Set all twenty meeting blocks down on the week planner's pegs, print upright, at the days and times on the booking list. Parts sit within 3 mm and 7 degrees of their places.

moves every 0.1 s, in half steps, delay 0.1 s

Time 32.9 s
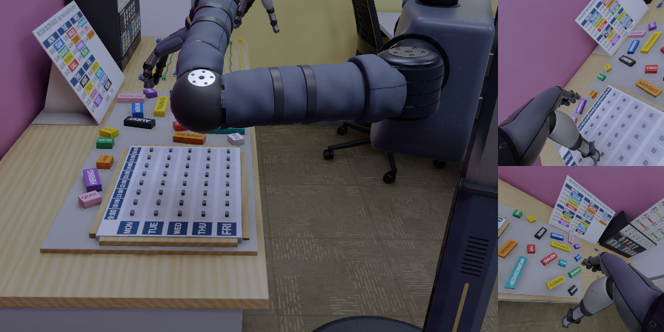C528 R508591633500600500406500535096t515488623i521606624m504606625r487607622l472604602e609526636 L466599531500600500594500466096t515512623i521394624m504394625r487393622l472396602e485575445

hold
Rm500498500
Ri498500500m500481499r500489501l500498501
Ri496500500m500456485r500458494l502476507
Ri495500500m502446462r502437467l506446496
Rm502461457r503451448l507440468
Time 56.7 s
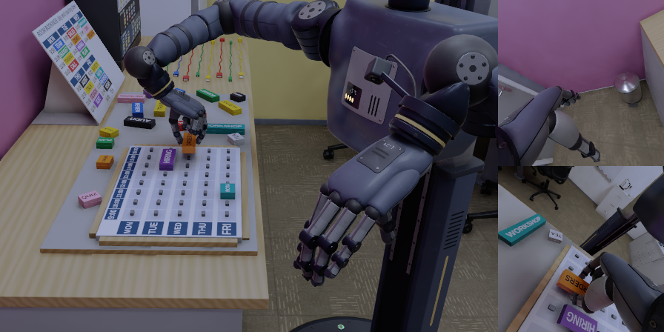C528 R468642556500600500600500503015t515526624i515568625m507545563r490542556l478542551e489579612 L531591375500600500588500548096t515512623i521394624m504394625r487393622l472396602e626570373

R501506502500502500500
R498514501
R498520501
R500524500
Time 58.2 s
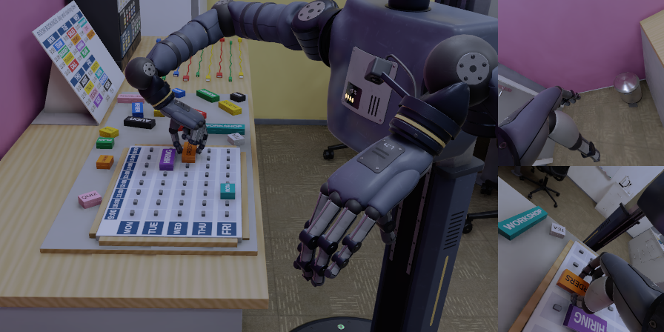C528 R468648556500600500600500502018t515524624i515570625m507545563r490542556l478542551e489581611 L531591375500600500588500548096t515512623i521394624m504394625r487393622l472396602e626570373

R500474500
R502470504t500498500m500499504r500500503l500499503
R506476521500496500500m500498507r500499504
R510484546500490500500m500498507r500497504l501498506
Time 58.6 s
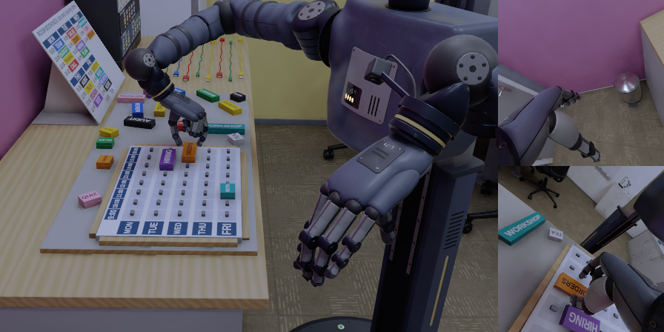C528 R469643557500600500600500502021t515522624i515572625m507544565r490541558l478541553e489579612 L531591375500600500588500548096t515512623i521394624m504394625r487393622l472396602e626570373

R518490580500484500500i500501500m500500506r500499505
R527494610500478500500m500501505r500500504l500500503
R532496625500474500500r500501503l500500502
R532498625502474499500r500500502
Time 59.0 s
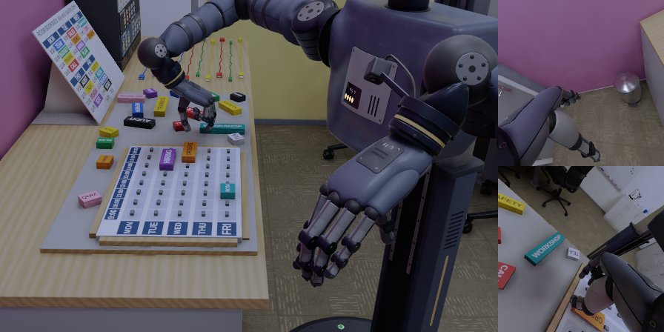C528 R473641576499600500599501516022t515521624i515572625m507544573r490540564l478540558e500571619 L530591375500600500588500548096t515512623i521394624m504394625r487393622l472396602e626570373

R529498624502474499500r500500502e570452527
R529500624500474500500l501500501e572456522
R529500624500476500500
R532500625502476499500
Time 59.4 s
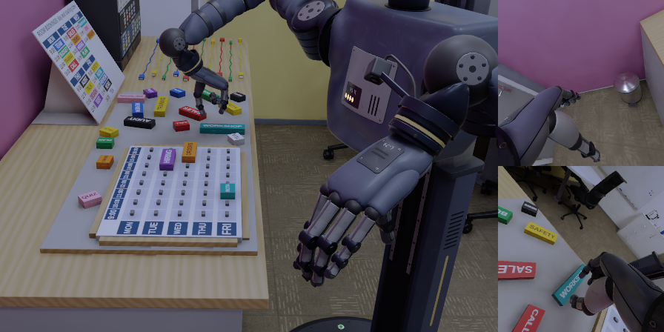C528 R481641604500600499594501535022t515521624i515573625m507544574r490540566l479539559e516559626 L530591375500600500588500548096t515512623i521394624m504394625r487393622l472396602e627570373

R529500624502474499500
R529500624502474499500
R529500624500474500500e549470500
R529500624501474502500e547478499
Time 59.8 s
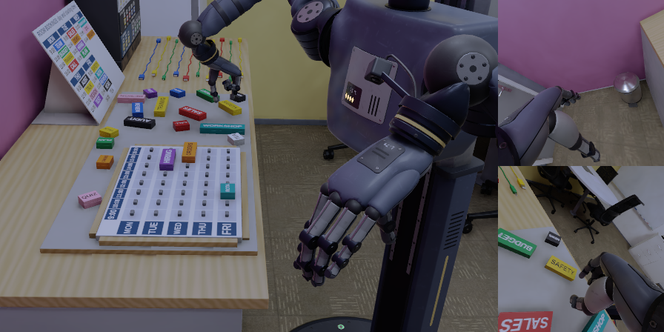C528 R488641631501600500585500552022t515521624i515573625m507544574r490540566l479539560e529549627 L531591375500600500588500548096t515512623i521394624m504394625r487393622l472396602e627570373

R530506626503474501500e535484498
R528514621503476501500e524490499
R522520596501480502500e512500501
R515522569501486502500e504506503
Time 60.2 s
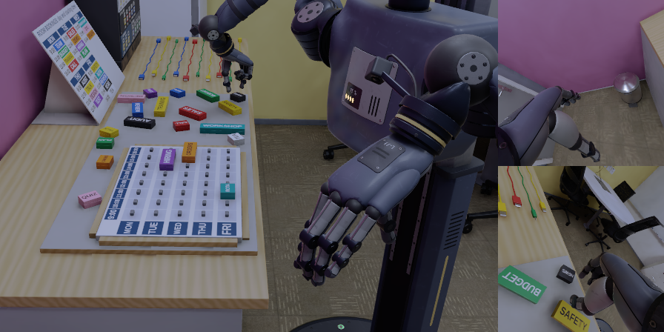C528 R495643658500600500574500567022t515521624i515573625m507544574r490540566l479539560e537545626 L531591375500600500588500548096t515512623i521394624m504394625r487393622l472396602e626570373

R506514535502492499500
R500504509
hold
R499500498501500502500
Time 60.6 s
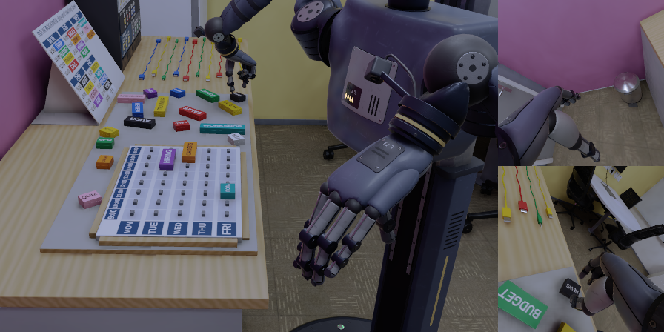C528 R497645665501600500570500571022t515521624i515573625m507544574r490540566l479539560e537546627 L530591375500600500588500548096t515512623i521394624m504394625r487393622l472396602e627570373

hold
hold
R498516501t500495500i500504500
R498532501500498500500
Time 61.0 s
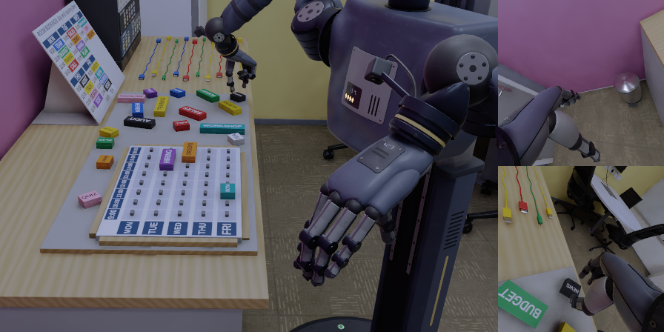C528 R497645665500600500570500571022t515521624i515573625m507544574r490540566l479539560e538546627 L531591375500600500588500548096t515512623i521394624m504394625r487393622l472396602e627570373

R500532500
R500524500
R499514498
hold
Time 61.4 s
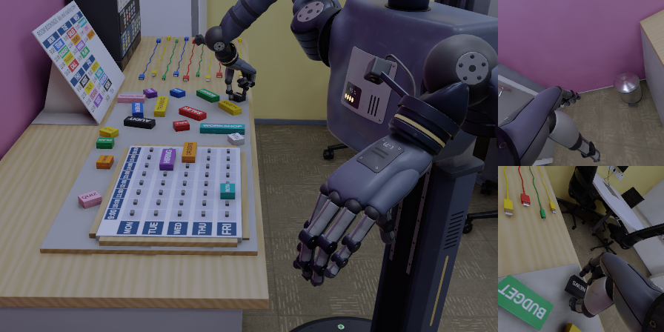C528 R496652665500600500570500572029t515516624i515577625m507544574r490540566l479539560e534549627 L530591376500600500588500548096t515512623i521394624m504394625r487393622l472396602e627570373

hold
Rt500505500i500497500
Rt500513500i500489500
hold
Rt500501500i500499500
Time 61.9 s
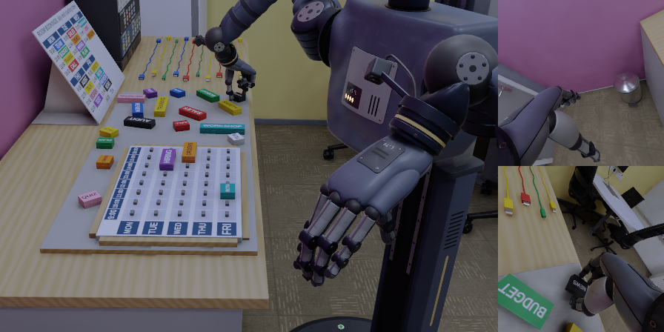C528 R496652664500600500570500572021t515522624i515572625m507544574r490540566l479539560e534549627 L531591375500600500588500548096t515512623i521394624m504394625r487393622l472396602e627570373

Rt501504499i501496499m500500499r500500498l500500499
Rt502510497i502490497m500500497r500500497l500500497
R501496502t501513497i501488497r500500497
R500476500t501513497i501488497m500500497r500500497l501500497
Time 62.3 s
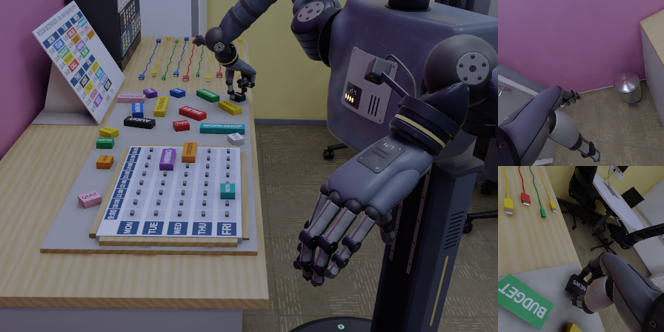C528 R496652664500600500570500572016t515526624i516569625m507544573r490540564l479539558e534549627 L531591375500600500588500548096t515512623i521394624m504394625r487393622l472396602e627570373

R500456496m500500497r500500497e523484497
R500462478500504500500m500500497r500500497l501501498
R501478453500510500500m500500497r500500497l500500498
R498492416500516500500
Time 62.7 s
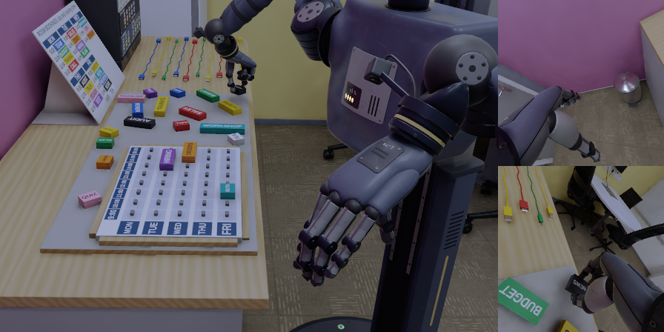C528 R496645662500600500571500571015t515526624i515568624m507544569r490540561l479540555e538546627 L531591375500600500588500548096t515512623i521394624m504394625r487393622l472396602e626570373

R496496386500522500500m500500497r500501497l500500498e496500500
R498498373499526498500e490508503
R499500370497526499500m500500497l500501498e479516504
R497502369498526501500e471522504
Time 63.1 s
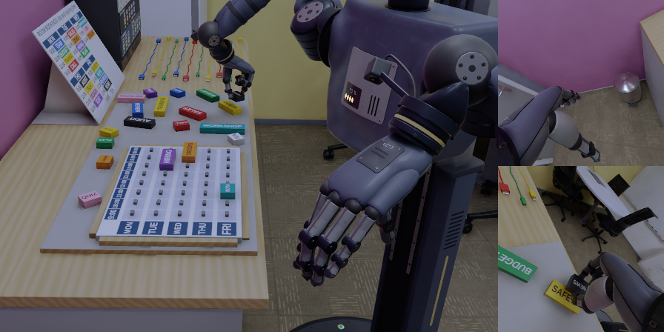C528 R496644640500600501581500559015t515526624i515568624m507544565r490541558l479540553e536545626 L530591375500600500588500548096t515512623i521394624m504394625r487393622l472396602e626570373

R497502369500526500500m500501498r500501499l500501499e463524503
R497500369499526498500e453532501
R497498369497526499500e451538500
R497492369498526501500t500512497r499502499e451542500
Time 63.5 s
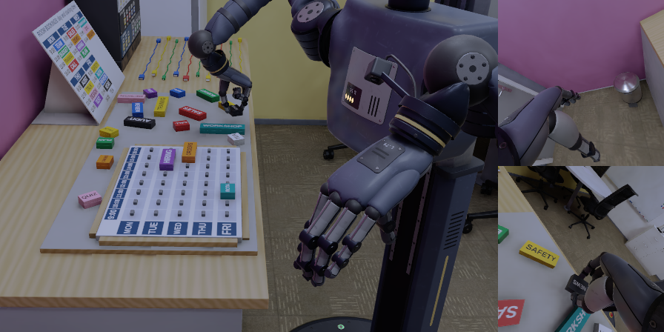C528 R495644611500600501591500542015t515526624i515568624m507545563r490541556l478541551e529551627 L531591375500600500588500548096t515512623i521394624m504394625r487393622l472396602e626570373

R498484369497528499500
R498484369497528499500
R497490369497526499500
R496498368497526499500
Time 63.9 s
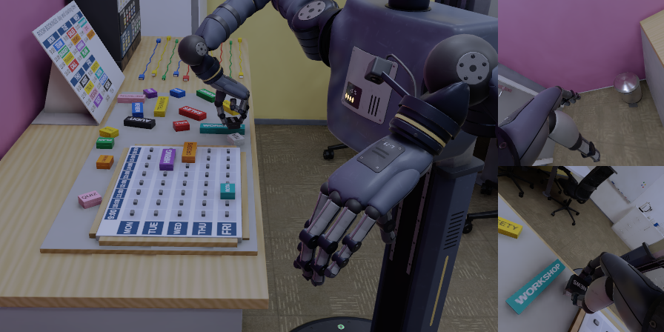C528 R494641583500600501597500523015t514526624i515568624m507545563r490543556l478541551e516560626 L531591376500600500588500548096t515512623i521394624m504394625r487393622l472396602e626570373

R496504372498526501500
R499510397498520501500
R499510427497514499500
R498506461497510499500
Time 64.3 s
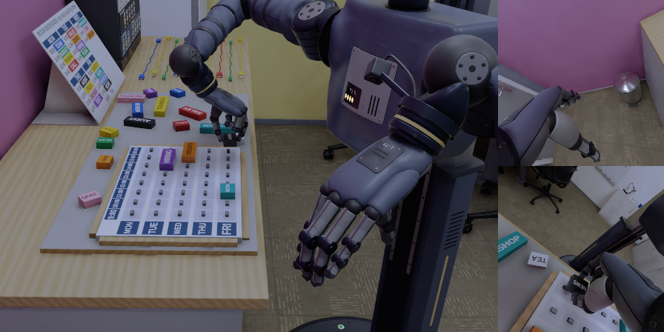C528 R493641557500600501600500506015t514526624i515568624m507545563r490543556l478541551e499572619 L530591375500600500588500548096t515512623i521394624m504394625r487393622l472396602e626570373

R500502487
hold
hold
R497508499499500498500
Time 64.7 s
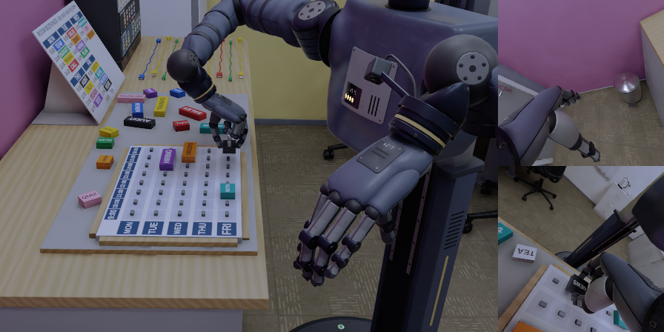C528 R493642552500600500600500502015t514526624i515568624m507545563r490543556l478541551e496574617 L531591375500600500588500548096t515512623i521394624m504394625r487393622l472396602e626570373

R496516497497502495500
R497522499
R500524500
R501522502
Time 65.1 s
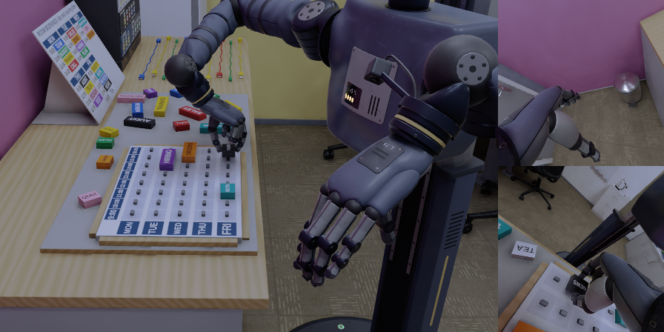C528 R492645551503600499600497501015t514526624i515568624m507545563r490543556l478541551e495575616 L530591375500600500588500548096t515512623i521394624m504394625r487393622l472396602e627570373

R500516500
R500510500
hold
hold
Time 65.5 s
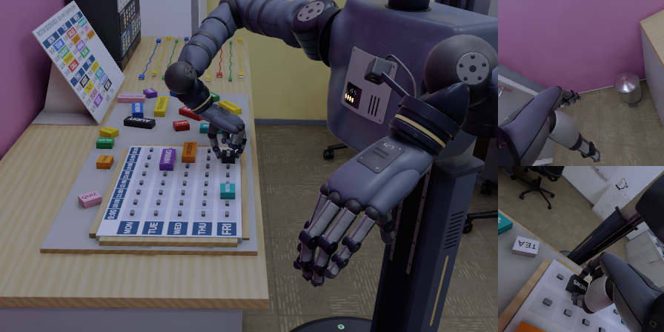C528 R492649551502600499600498501015t514527624i515568624m507545563r490543556l478541551e494576616 L530591375500600500588500548096t515512623i521394624m504394625r487393622l472396602e627570373

R500502500t502509498i502491498
Rt501503500i501497500
Rt500499500i500501500
R500500500t499498500i499502500
R500492500t500497500i500503500
R500484500t500496500i500504500
R500476500t501493500i500505500m500499505r500498504l500500503
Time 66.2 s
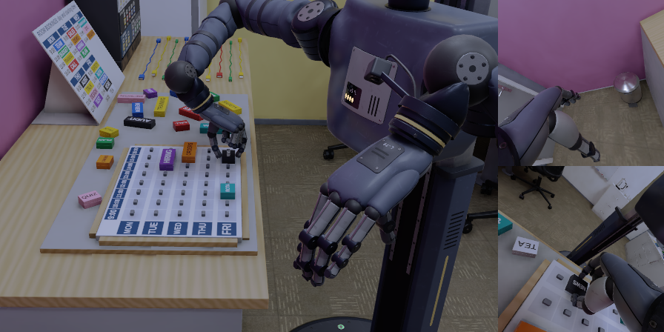C528 R492648551502600499600498501020t514523624i515572625m507545563r490543556l478541551e494576616 L530591375500600500588500548096t515512623i521394624m504394625r487393622l472396602e627570373

R502470504m500498507r500499504l500499503
R503474519502494499500m500498507r500498506l501498506
R503482537501484502500m499500506r500500504
R507488566501472502500i500501500r500500503l500500503
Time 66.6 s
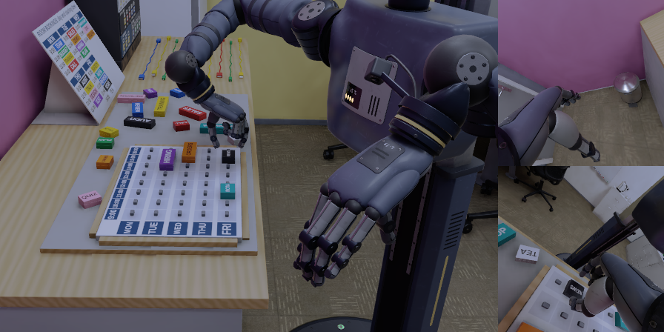C528 R493642554502600499600498505027t515517624i515576625m507543570r490541561l478540556e496574617 L531591375500600500588500548096t515512623i521394624m504394625r487393622l472396602e626570373

R510494591501462502500m500501503r500500502l500500502
R513504601501456502500r500500502
R512512599501456502500m500500501e557462525
R509518580501466502500r500500501l501500501e547472517
